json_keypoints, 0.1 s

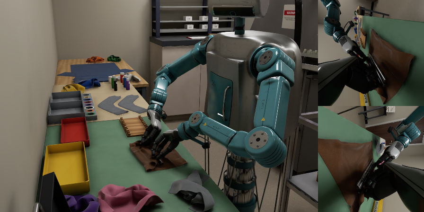R 433 -70 39, 65 12 -75, -15 99 4, 10, tips 15 34 124, 21 60 125, 4 60 125. L 412 68 39, 67 7 -74, -15 99 -4, 8, tips 15 -36 124, 21 -59 125, 4 -59 125. Base. Camera 712 1114 589, -27 -91 -31, -96 28 0
{"right": {"points": [354.2, -85.2, 128.2, 434.9, -85.3, 38.1, 430.5, -55.4, 39.2], "thumb": [15.3, 34.3, 124.0], "index": [21.4, 59.5, 125.1], "middle": [4.1, 59.6, 125.0]}, "left": {"points": [332.0, 58.9, 128.4, 410.0, 81.5, 38.9, 414.1, 53.7, 39.9], "thumb": [15.3, -35.5, 124.3], "index": [21.1, -58.7, 125.4], "middle": [3.7, -58.7, 125.4]}, "base": [0.0, 0.0, 0.000]}

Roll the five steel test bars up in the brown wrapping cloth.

{"right": {"points": [354.6, -87.6, 128.2, 435.9, -91.5, 38.0, 430.4, -54.1, 39.4], "thumb": [15.4, 31.7, 124.3], "index": [21.3, 62.7, 125.2], "middle": [4.1, 63.3, 125.1]}, "left": {"points": [331.2, 61.6, 128.4, 408.4, 88.6, 38.7, 413.9, 52.1, 40.0], "thumb": [15.3, -31.4, 124.3], "index": [21.1, -62.0, 125.5], "middle": [3.8, -61.9, 125.4]}, "base": [0.1, -0.1, 0.000]}
